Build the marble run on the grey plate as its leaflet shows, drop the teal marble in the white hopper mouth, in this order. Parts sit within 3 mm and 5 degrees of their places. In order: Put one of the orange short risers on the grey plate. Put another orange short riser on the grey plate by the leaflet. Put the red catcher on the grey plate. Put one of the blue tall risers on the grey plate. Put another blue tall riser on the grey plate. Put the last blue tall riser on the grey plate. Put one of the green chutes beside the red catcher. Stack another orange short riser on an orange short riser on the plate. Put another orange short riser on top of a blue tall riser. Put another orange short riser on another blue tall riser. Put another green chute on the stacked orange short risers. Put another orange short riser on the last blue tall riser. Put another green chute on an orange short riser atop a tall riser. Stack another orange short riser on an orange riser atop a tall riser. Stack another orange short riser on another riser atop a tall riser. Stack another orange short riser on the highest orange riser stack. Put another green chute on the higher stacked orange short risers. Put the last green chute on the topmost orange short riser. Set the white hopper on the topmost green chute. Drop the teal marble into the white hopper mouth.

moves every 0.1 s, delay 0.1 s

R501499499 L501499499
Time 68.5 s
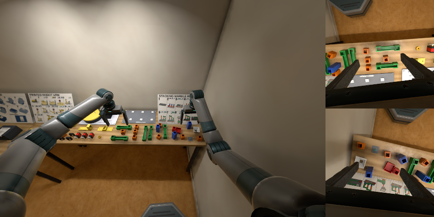C543 R555673389500600500400500494128e572634310 L418665378500600500400500494128e376600303

B501502500
B505507500
R500499499 L500499499 B509514500
B514522500
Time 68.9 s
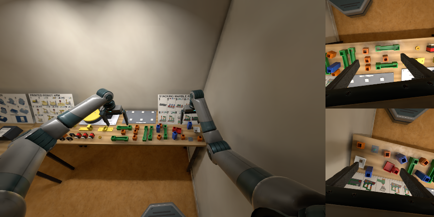C543 R555673389500600500400500494128e571634311 L417664378500600500400500494128e376600304

B519529501
B524536501
B527542501
B530548501
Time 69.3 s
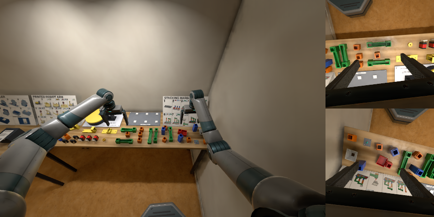C543 R555673389500600500400500494128e573634310 L417665378500600500400500494128e378600302

B533552501
B536556501
B538559502
B540561502
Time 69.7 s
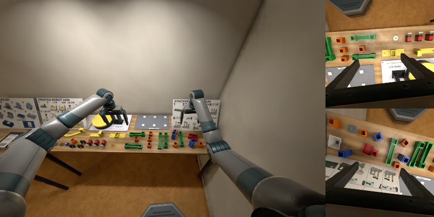C543 R555673389500600500400500494128e574634309 L417665378500600500400500494128e379600302

B541562502
B541563501
B540563501
B539561501
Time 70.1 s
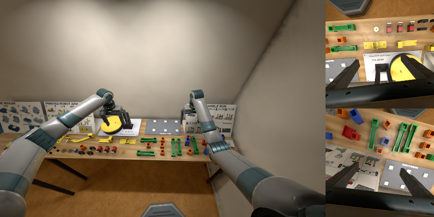C543 R555673389500600500400500494128e575634308 L418665378500600500400500494128e380600301

B538558502
B536555502
B533551501
B530547501
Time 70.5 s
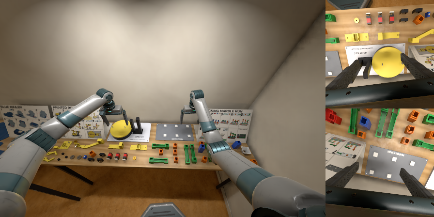C543 R555673389500600500400500494128e575634308 L418665378500600500400500494128e379600301

B526541501
B523535501
B518528500
B514521500
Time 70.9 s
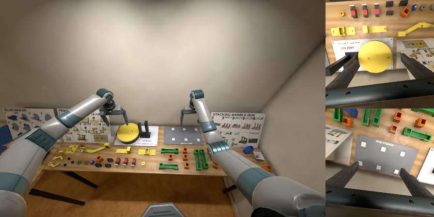C543 R556673389500600500400500494128e575634309 L418665378500600500400500494128e379600302

B508513500
B504506501
hold
hold
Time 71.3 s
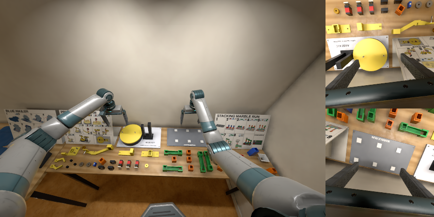C543 R556673389500600500400500494128e573634309 L418665377500600500400500494128e377600303

hold
hold
hold
R500501499 L500501499
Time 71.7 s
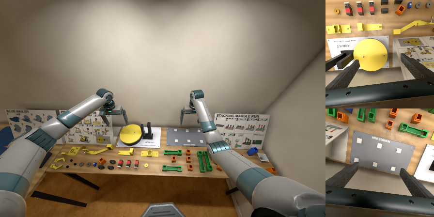C543 R555673389500600500400500494128e572634310 L417665378500600500400500494128e376600303

R501507498e499506502 L501506499e503508502
R502516498e499515502 L501515498e503517502
R502526498e499523502 L501525498e503526502
R501532499e499527501 L501532499e504530502
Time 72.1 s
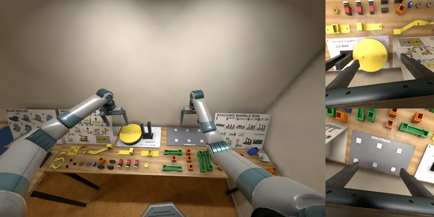C543 R555674389500600500400500494128e572633310 L417665378500600500400500494128e376599303

R500532500e499527502 L501532500e504530502
R500529499e499527502 L501529499e503529502
R500523499e499526504 L501522499e502527503
Re500518504
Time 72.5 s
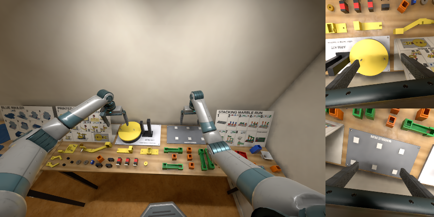C543 R555675389500600500400500494128e572633310 L418667378500600500400500494128e377600303

hold
R501501499
hold
hold
R498487498505497499500e514498500 L494504489503503500500
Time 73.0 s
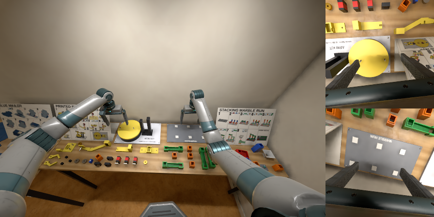C543 R555673389500600500400500494128e572634310 L418664378500600500400500494128e376600303

R494474495509495498500e529495499 L488508480505507500500
R490465484508495498500e554484503 L480512470508510500500
R486465471503496498500e565472508 L477513465510512500500
R486468461498497498500e567462514 L476515461510513499460
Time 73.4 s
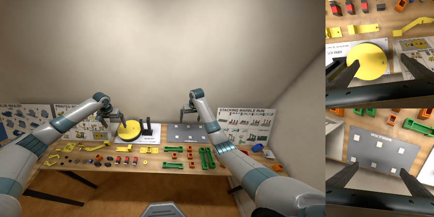C543 R553666387502600507401503490128e579633309 L414667372500600505400500500128e371601297

R488466452494499497500e566446522 L473518456511516499460
R491460445490501496500e561432528 L469521450513518498464
R494464445491502499500e555436521 L465523444515520497500
R493474451494502505500e547453508 L463524439516522496500
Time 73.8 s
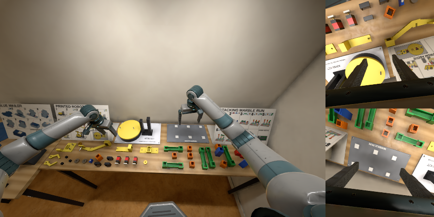C543 R548655374507600504401507488128e599620315 L405673360503598517401500517077e357601280

R494486464497501508500e533475498 L463525437516522495500
Re519489496 L465526438515522494500
R498497490 L470526447513519494500
L476526459510515495500
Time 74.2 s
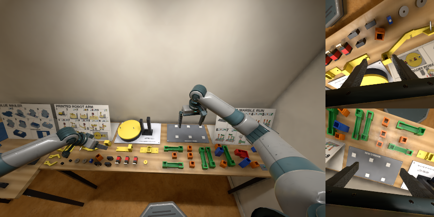C543 R547650364501600501401501489128e612608317 L394681342514594532408500539077e343592255

R500500499 L485520474507509497500
L492512486
hold
hold
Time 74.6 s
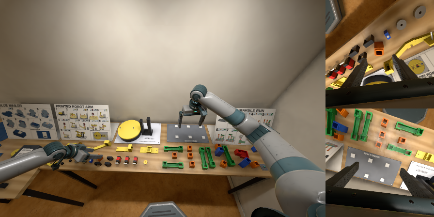C543 R547650364500600500401500489128e613608317 L389688333520591537413500549077e339586243

hold
L501499498
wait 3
R502499498 L502498498
L503498498
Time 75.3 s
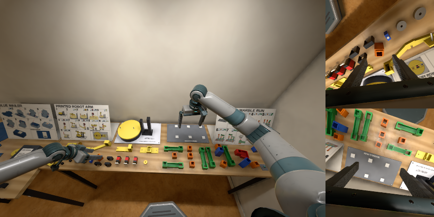C543 R547650364500600500401500489128e613608317 L388688333520591537413500549077e339585242

hold
hold
hold
hold
R502508491500501500500e507497497
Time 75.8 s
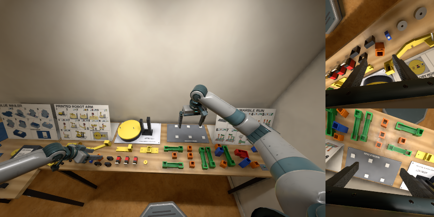C543 R547650364500600500401500489128e613608317 L389688332520591537413500549077e339585242

R503518482500502500500e515496492
R506533469500504500500e524496485
R507544459500506500460e526504477 L501499499
R508553451500507501460e525514470
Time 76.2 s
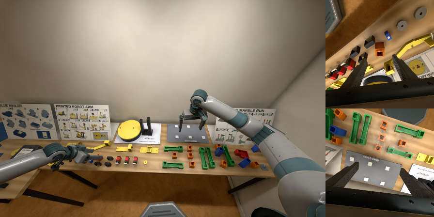C543 R548656358501600500400501492128e617607315 L389688332520591537413500549077e339585242

R508557448500507501461
R508559448500507501500
R507558451500506500500
R506552460500505500500
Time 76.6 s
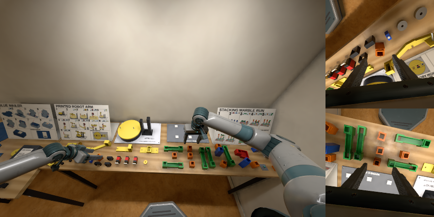C543 R550674343500600500400500499077e624612305 L389688333520591537413500549077e339585242

R504544470
R503529482500502501500
hold
hold
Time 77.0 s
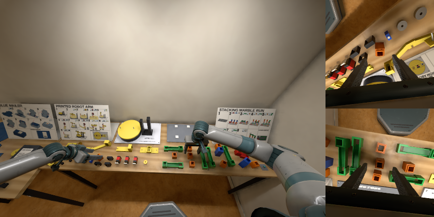C543 R551687335500600500400500503077e626619296 L389688333520591537413500549077e339585243

hold
hold
hold
R501512500500499500471
R501525501
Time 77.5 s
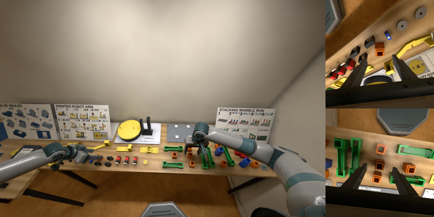C543 R551688334500600500400500503077e627619295 L389688333520591537413500549077e339585243

R501534501
R501535500
R501529499
R501523499
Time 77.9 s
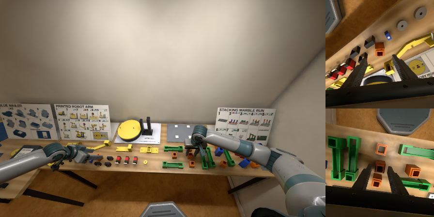C543 R551696335500600500400500503048e625622293 L389688333520591537413500549077e339585243

R500516499
R501510499
hold
hold
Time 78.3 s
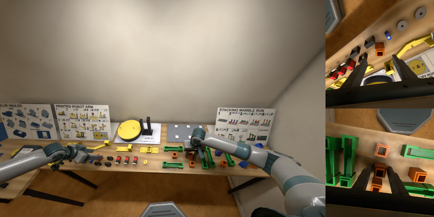C543 R551702335500600500400500502048e624624292 L389688333520591537413500549077e339585243

hold
R501499499500500500460
R500499499500500500460
R500499499500500500469
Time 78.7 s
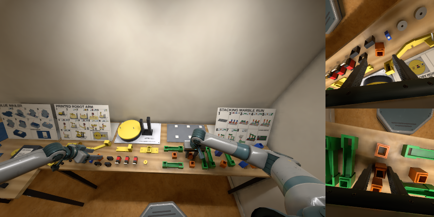C543 R551703335500600500400500502031e624624292 L389688333520591537413500549077e339585243

hold
hold
hold
R501487500
R501472500
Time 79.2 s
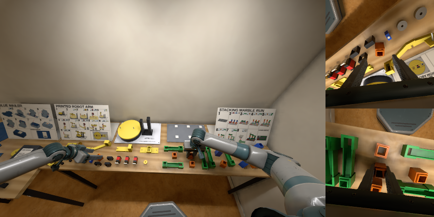C543 R551703335500600500400500502031e624625292 L389688333520591537413500549077e339585243

R501451501e507481513
R502437505
R505437520
R509447540
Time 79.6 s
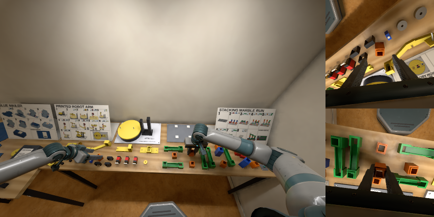C543 R551689336500600501400500502031e626620294 L389688333520591537413500549077e339585243

R513472559
R515496571
R516515576500501500500
R516524575
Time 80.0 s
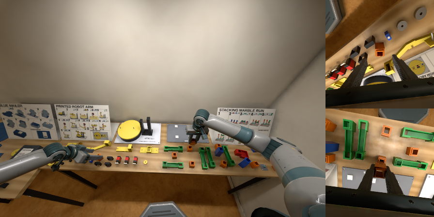C543 R554680353500600499400500502031e624614303 L389688333520591537413500549077e339586243

R514528563
R511528547
R507521528502500499500
R505513514
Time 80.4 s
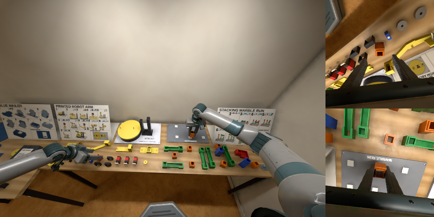C543 R558689372499600499400499503031e617614309 L389688332520591537413500549077e339585242

hold
hold
R501500499
hold
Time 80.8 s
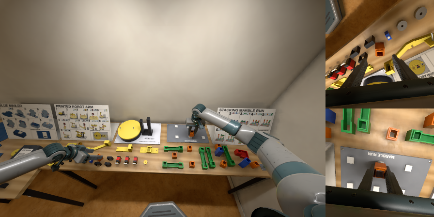C543 R559691374500600500400500503031e614615310 L389688332520591537413500549077e339585242

R500500499
R500507500
R501514500
R501520500
R501521500
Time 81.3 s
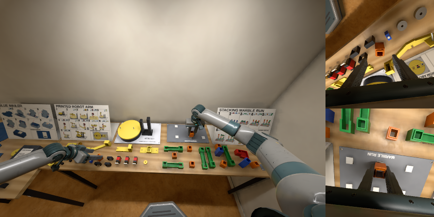C543 R559694374500600500400500503031e614616310 L389688333520591537413500549077e339585242

R500518499
R501514499
R501511499
R501509499
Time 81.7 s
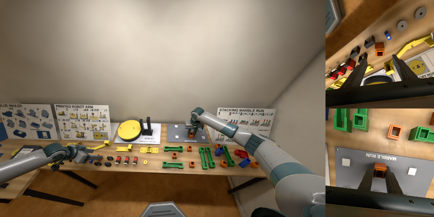C543 R559699375500600500400500503031e612618309 L389688332520591537413500549077e339585242

R501506499
hold
hold
hold
R501500499500500500514
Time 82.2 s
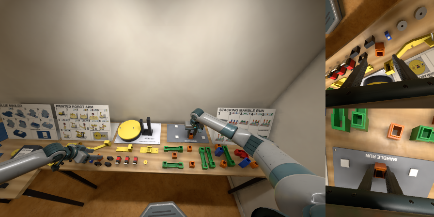C543 R559701375500600500400500503031e612619309 L389688333520591537413500549077e339585242

hold
hold
hold
hold
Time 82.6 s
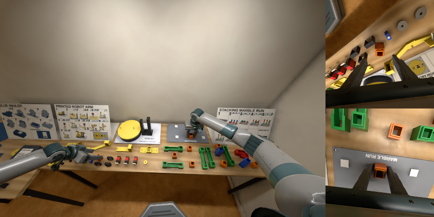C543 R559701374500600500400500503045e611619309 L389688333520591537413500549077e339585242

hold
R501492500e502495503
R501481500e506490505
R501463499
R502445498
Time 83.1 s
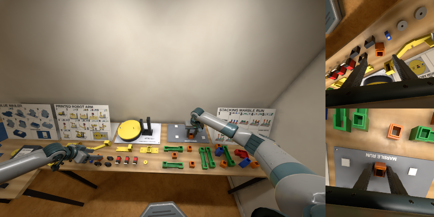C543 R559698375500600500400500503045e612618310 L389688332520591537413500549077e339585242

R508432494500496501500
R518427487500491500500
R533432478500485500500
R547444468499478500500
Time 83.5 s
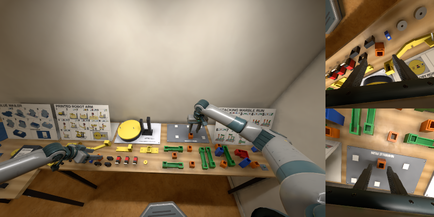C543 R562679373500600501400500498045e619610310 L389688332520591537413500549077e339585242

R559456461499473500500
R565466455499469500500
R568473451499467500533
R567475448499466500500
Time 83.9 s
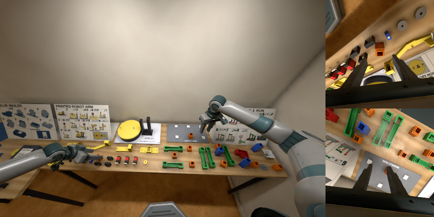C543 R578665362500600501404500471045e635600302 L389688332520591537413500549077e339585242

R563476444499466500500
R557476439499466500500
R548479434499467500500
R536487428499467500500
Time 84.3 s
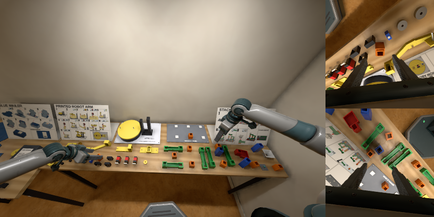C543 R597658345500600501421501439078e653587284 L389688333520591537413500549077e338585242

R524506432499471500500
R514533443499477500500
R507557459499484500500
R504573475499490500500e498516495
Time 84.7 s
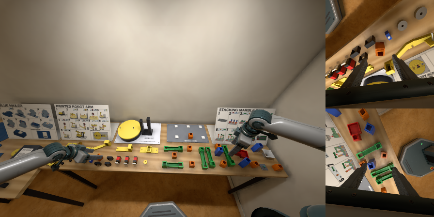C543 R605661326500600501442500418078e662575267 L389688333520591537413500549077e338585243

R502574485
R502566492500497500500
R501548495
R500528497
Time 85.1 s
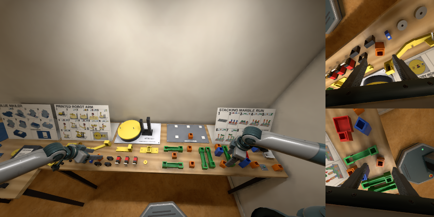C543 R606683321500600499448499415078e661581266 L389688333520591537413500549077e339586243

R500512498
hold
hold
hold
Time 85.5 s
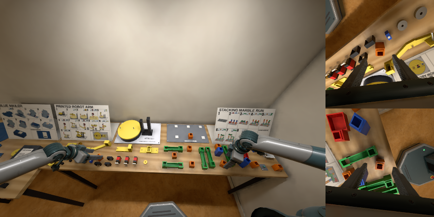C543 R606688321500600500448500414078e660584266 L389688333520591537413500549077e339586243

hold
hold
hold
R499499499
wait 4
R500512500500500500470
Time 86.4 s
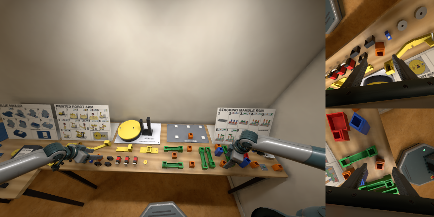C543 R605688321500600500448500414078e660585266 L389688333520591537413500549077e339586243

R500524500
R500533500
R500534500
R501530499
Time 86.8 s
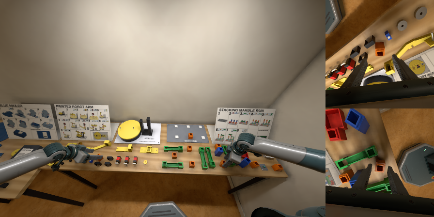C543 R605695321500600500448500414048e659588267 L389688333520591537413500549077e339586243

R500524499
R500516499
R500510499
hold
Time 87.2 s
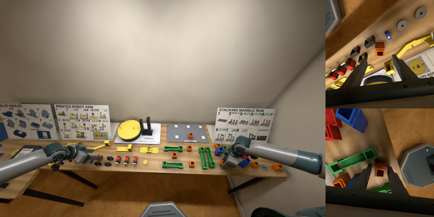C543 R606702321500600500448500414048e657592268 L389688333520591537413500549077e339586243

hold
hold
R500499499500500500460
R500499499500500500460
